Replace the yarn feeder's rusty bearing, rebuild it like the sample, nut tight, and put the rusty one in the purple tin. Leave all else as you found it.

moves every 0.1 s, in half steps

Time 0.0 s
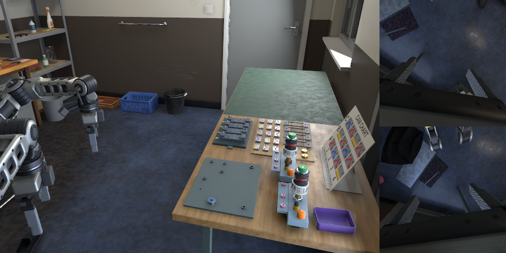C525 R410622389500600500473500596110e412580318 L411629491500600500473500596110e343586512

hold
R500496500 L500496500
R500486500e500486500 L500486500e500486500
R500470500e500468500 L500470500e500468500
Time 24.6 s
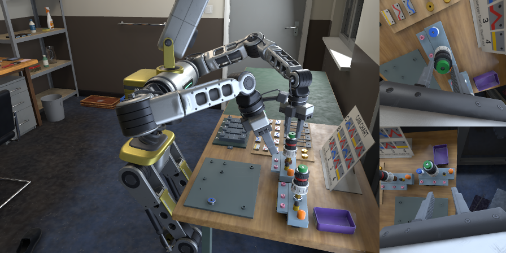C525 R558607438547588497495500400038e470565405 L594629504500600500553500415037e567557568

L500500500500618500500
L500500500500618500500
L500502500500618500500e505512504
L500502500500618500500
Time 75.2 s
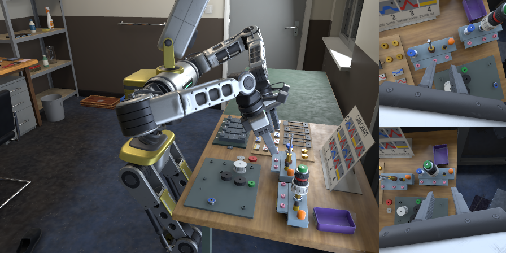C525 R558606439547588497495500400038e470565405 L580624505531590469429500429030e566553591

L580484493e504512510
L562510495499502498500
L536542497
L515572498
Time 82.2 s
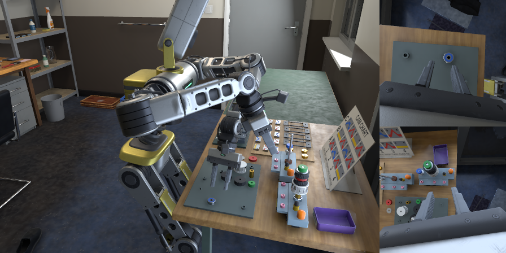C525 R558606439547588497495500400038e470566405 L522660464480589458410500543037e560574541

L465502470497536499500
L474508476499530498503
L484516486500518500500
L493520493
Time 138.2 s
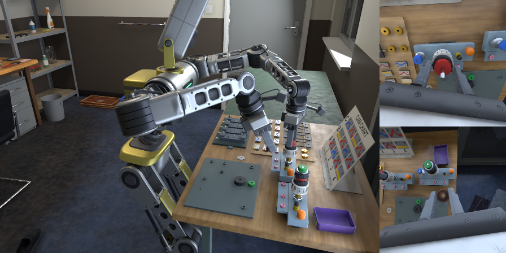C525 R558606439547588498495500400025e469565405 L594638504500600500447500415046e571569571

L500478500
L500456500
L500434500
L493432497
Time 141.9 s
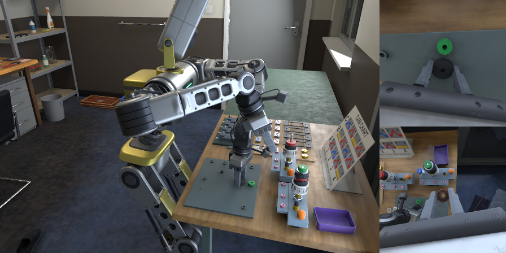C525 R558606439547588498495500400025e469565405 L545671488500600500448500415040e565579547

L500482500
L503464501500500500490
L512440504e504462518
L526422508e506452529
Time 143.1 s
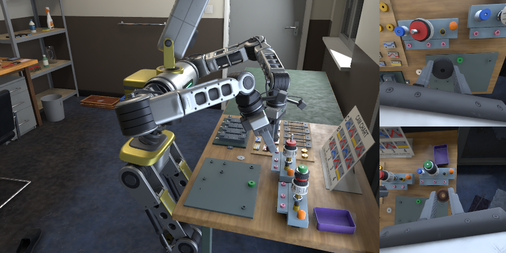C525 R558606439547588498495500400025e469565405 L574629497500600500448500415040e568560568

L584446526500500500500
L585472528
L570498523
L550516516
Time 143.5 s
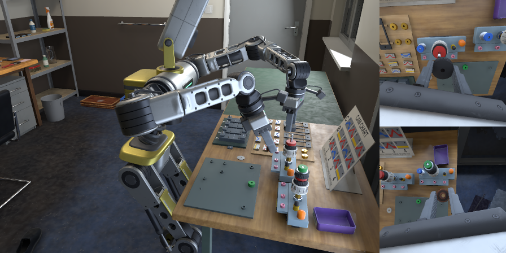C525 R558606439547588498495500400025e469565405 L592622503499600500447500415040e569561571

L527524509
L509526504
L502516499
L500506500
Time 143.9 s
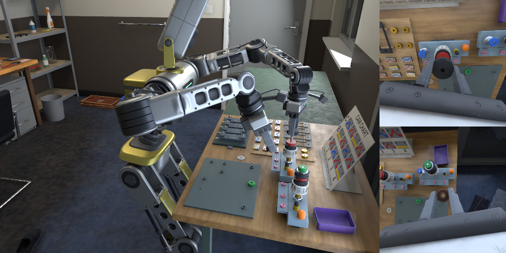C525 R558606439547588498495500400025e469565405 L595627504500600500448500415040e570563571

hold
L500500500
hold
L499504498
L499508498
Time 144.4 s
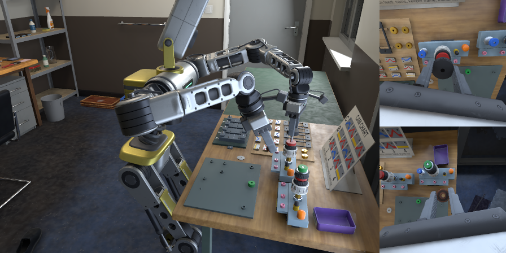C525 R558606439547588498495500400025e469565405 L594627504500600500448500415040e570564571

L500510500
L500510500
L499512498
L498510497
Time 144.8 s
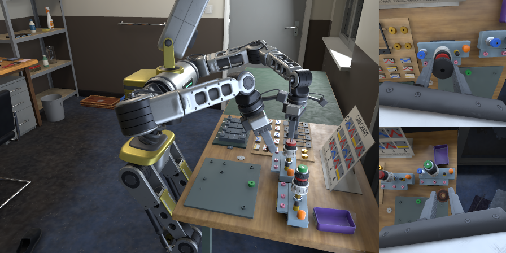C525 R558606439547588498495500400025e469565405 L594630504500600500448500415040e570565571

L497510495
L496510493
L496510493
L496510493
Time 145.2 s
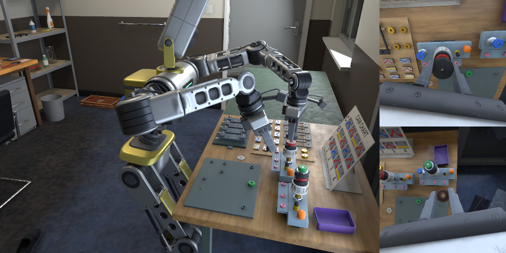C525 R558606439547588498495500400025e469565405 L594631504500600501448501415040e570565570

L498508497
L501510502
L503510505
L505510509
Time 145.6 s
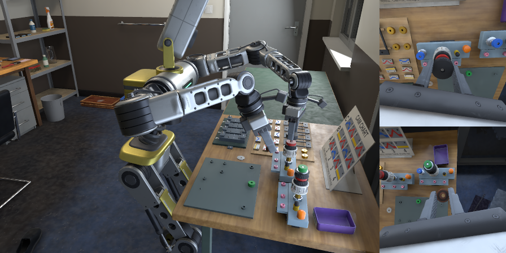C525 R558606439547588498495500400025e469565405 L594631504500600500447500415040e570566571

L506510510
hold
L505502504
L503502501
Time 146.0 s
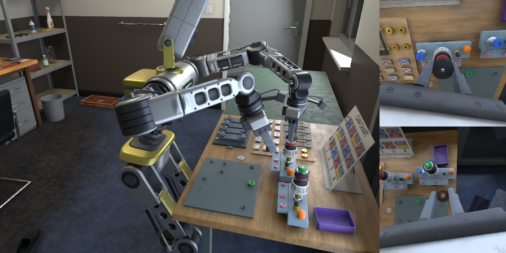C525 R558606439547588498495500400025e469565405 L594632504499600499447499415040e570566571

L500502500
L500502500
hold
hold
L500508500
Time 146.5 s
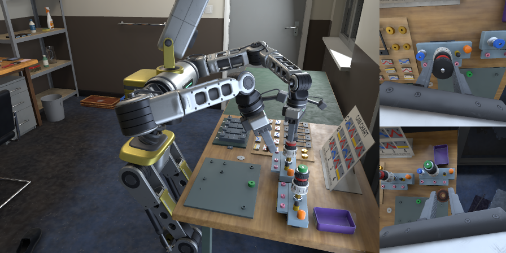C525 R558606439547588498495500400025e469565405 L594632504500600500448500415040e570566571

L500514500
L500516500
L500512500
hold
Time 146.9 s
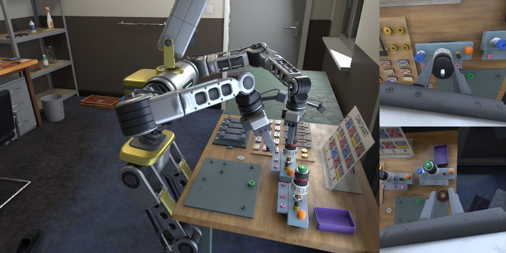C525 R558606439547588498495500400025e469565405 L594635504500600500447500415040e571568571

L500502500
hold
hold
L500500500500500500513
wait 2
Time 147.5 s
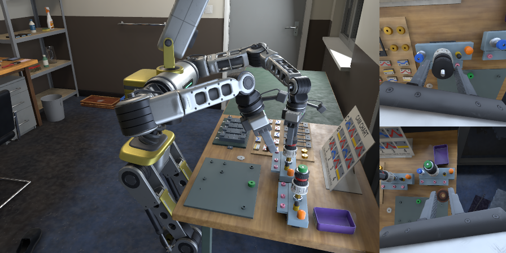C525 R558606439547588498495500400025e469565405 L594636504500600500447500415053e571568571

hold
L499492498
L500478500
L500460500
L498442501
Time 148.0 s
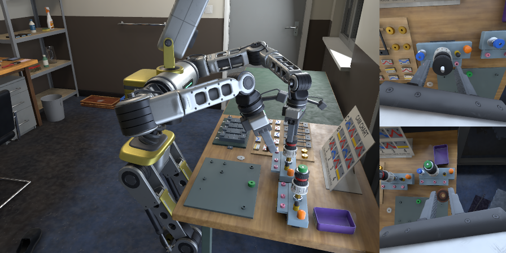C525 R558606439547588498495500400025e469565405 L594632504500600500447500415053e570566571

L491444508
L477460519
L457484533e496474543
L441506546e495478557
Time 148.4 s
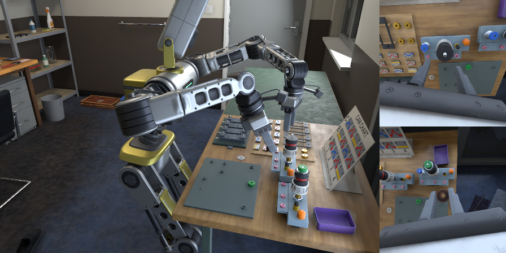C525 R558606439547588498495500400025e469565405 L589622507500600500447500415053e569560576

L434528552500500500496
L437550550
L440566548501500502497
L441574546
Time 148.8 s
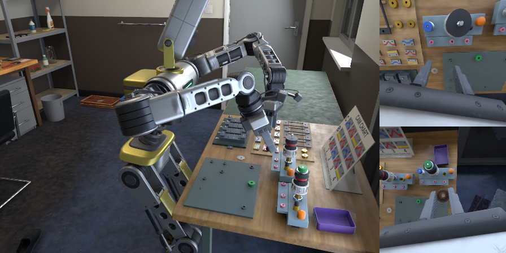C525 R558606439547588498495500400025e469565405 L576632518500600500447500415046e569560588

L441574546501500502496
L441574546
L441574546500500500497
L443574544e504522514
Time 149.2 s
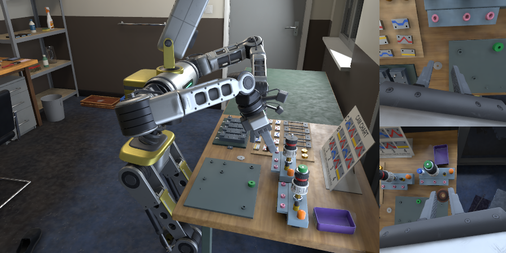C525 R558606439547588498495500400025e469565405 L565646527500600500448500415039e570565594

L448574541e505524509
L455574534
L468564524
L484548512
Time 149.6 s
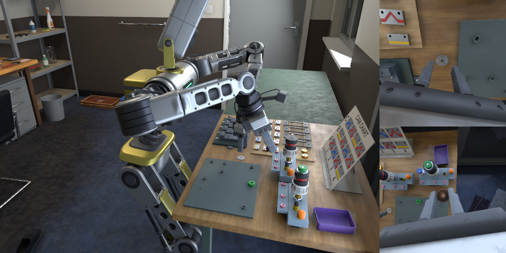C525 R558606439547588498495500400025e469565405 L554663535500600500448500415039e571572595

L495528503500500500497
L500512500
hold
hold
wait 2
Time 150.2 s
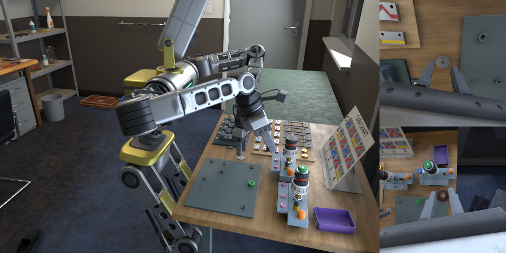C525 R558606439547588498495500400025e469565405 L553667536500600500448500415036e572574594

L500516500
L500532500
L500534500
L500524500
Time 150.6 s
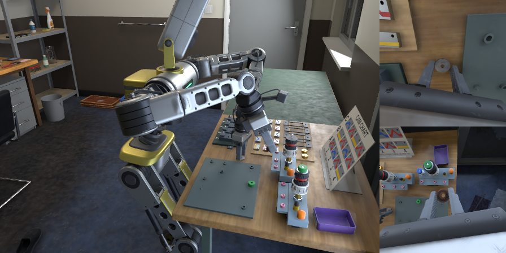C525 R558606439547588498495500400025e469565405 L553673536500600500448500415036e573578593

L500512500e501516502
L500504500
hold
hold
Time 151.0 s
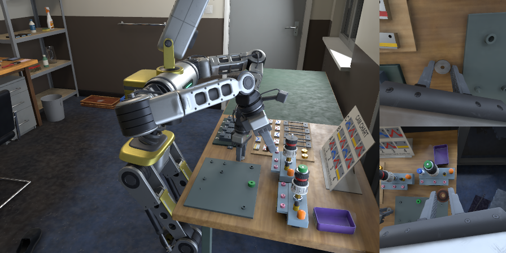C525 R558606439547588498495500400025e469566405 L553674536500600500448500415036e573580593

L500502500500500500487
hold
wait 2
L501498502
L501484502500500500490
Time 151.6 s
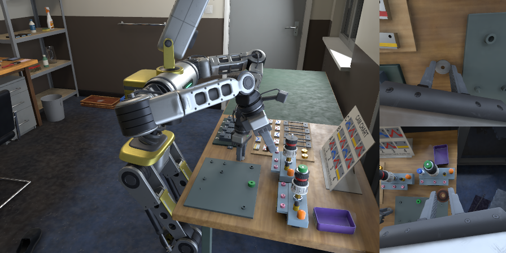C525 R558606439547588498495500400025e469566405 L553673536500600500448500415031e573580593

L502464499
L507436493
L516416488
L533412473
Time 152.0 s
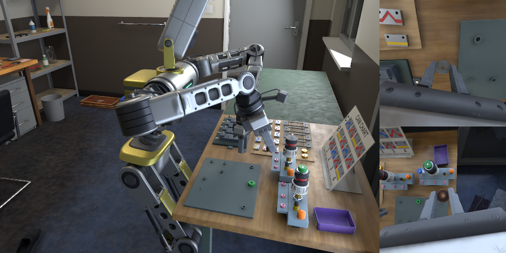C525 R558606439547588498495500400025e469565405 L555661535500600500448500415030e571572596

L550416460e492456491
L560420452e494460483
L563420450e495468477
L564420451e496474474
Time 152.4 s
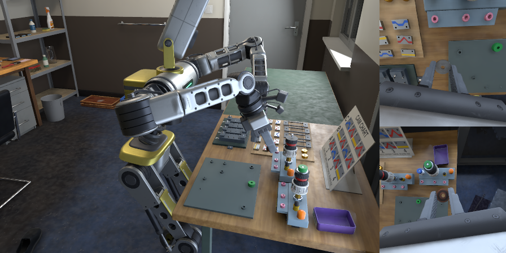C525 R558606439547588498495500400025e469565405 L567643525500600500448500415030e570564593

L564420451e496476467
L564422451e495476461
L565426449
L570444445
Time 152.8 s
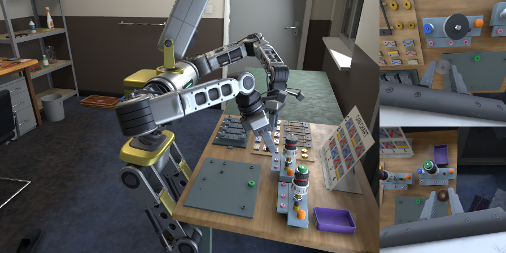C525 R558606439547588498495500400025e469565405 L581626515500600500447500415030e569560585

L571468444
L561494453
L545512466499500498500
L526524482
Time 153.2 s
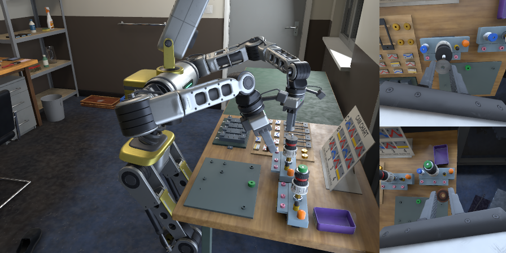C525 R558606439547588498495500400025e469565405 L593623505499600500447500415030e569562572

L512528493
L502518499
hold
L501500502
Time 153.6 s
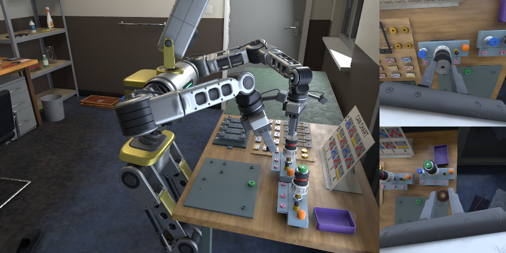C525 R558606439547588498495500400025e469565405 L594627504500600500447500415030e570564571

hold
L500502500
L498506501
L500508500
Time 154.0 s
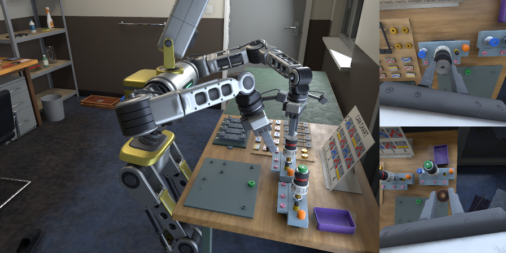C525 R558606439547588498495500400025e469565405 L594628504500600500447500415030e570565571

L500510500
L499510498
L499512498
L498510497
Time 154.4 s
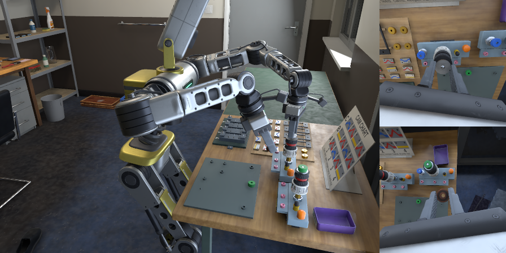C525 R558606439547588498495500400025e469565405 L594630504500600500447500415030e570566571

L497510495
L496510493
L496510493
L497510495
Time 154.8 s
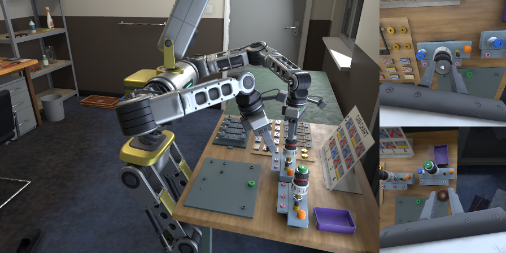C525 R558606439547588498495500400025e469565405 L594632504500600501448501415030e570566570

L499510498
L501510502
L503510505
L505510509
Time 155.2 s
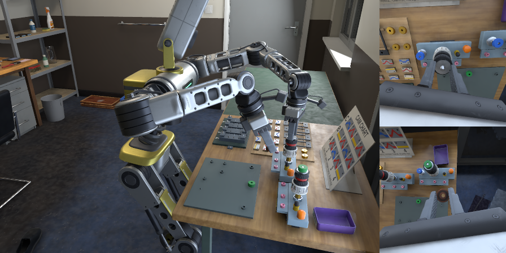C525 R558606439547588498495500400025e469565405 L594632504500600500447500415030e570566571

L508510509
L507506507
L505508504
L503508501
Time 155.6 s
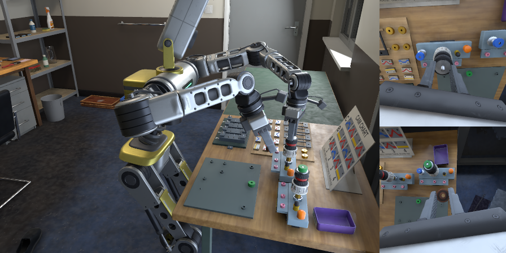C525 R558606439547588498495500400025e469565405 L594632504500600499447499415031e571567571

L502508499
hold
hold
L500500500
hold
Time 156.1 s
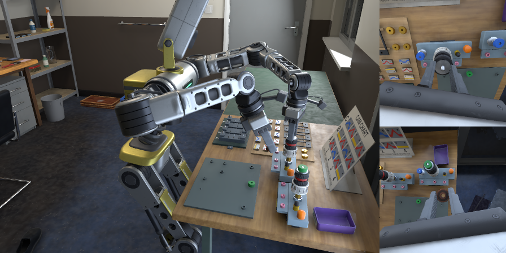C525 R558606439547588498495500400025e469565405 L594632504500600500447500415031e570567571

hold
hold
L502502499500500500510
hold
hold
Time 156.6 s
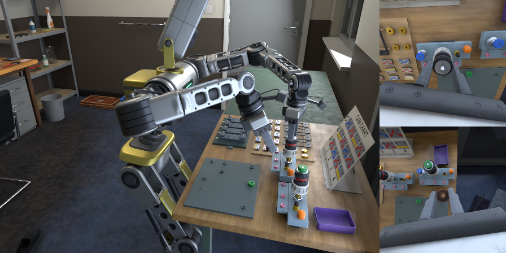C525 R558606439547588498495500400025e469565405 L594632504500600500447500415041e570567571

L498500501500500500497
hold
L501502502
L502498499
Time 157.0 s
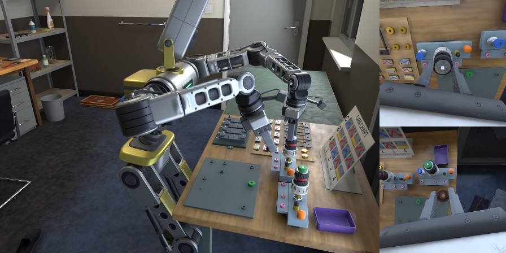C525 R558606439547588498495500400025e469565405 L594632504500600500447500415038e570567571

L500486500
L497470499
L494454499500500500503
L485452491
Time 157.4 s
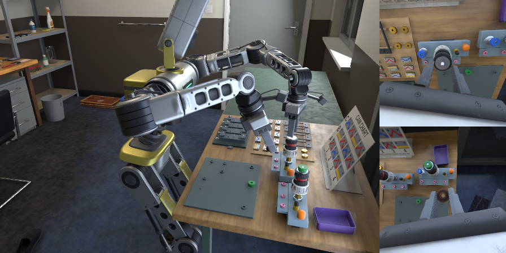C525 R558606439547588498495500400025e469565405 L594626504500600500447500415041e570564571

L465468481
L447492471
L434518465
L428540462
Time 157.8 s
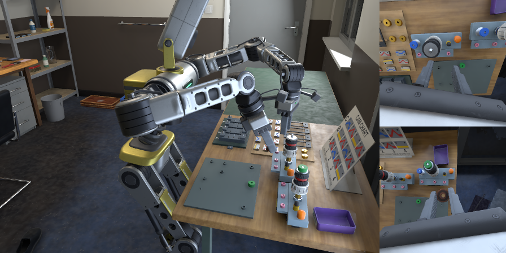C525 R558606439547588498495500400025e469565405 L584624498500600500447500415041e568561568

L431562465
L438576468
L441580468
L441580468498500501497
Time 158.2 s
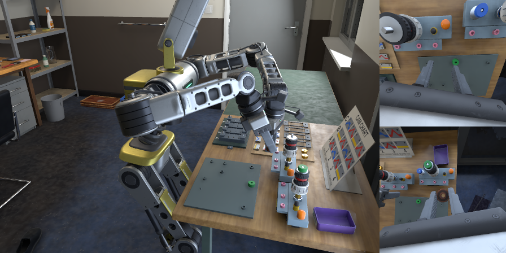C525 R558606439547588498495500400025e469565405 L571637492500600500447500415041e568567561

L441580468
L444580471500500500500
L450580476
L463572483e489534462
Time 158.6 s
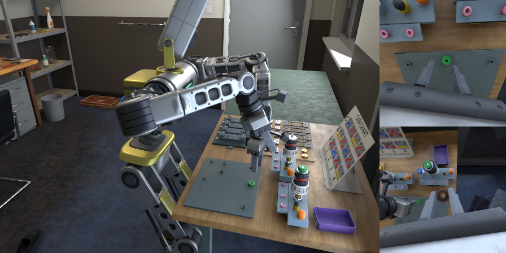C525 R558606439547588498495500400025e469565405 L559654485500600500447500415038e566575551

L482554490e492524475
L495534496
hold
L500504500
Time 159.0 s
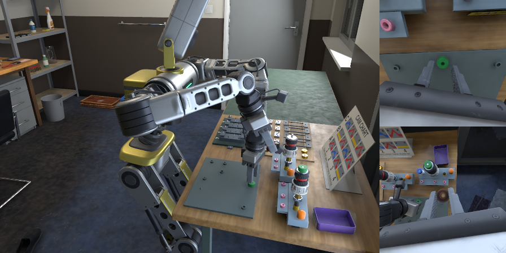C525 R558606439547588498495500400025e469565405 L555664483500600500447500415038e565579548

hold
hold
L500514500
L500530500
L500532500
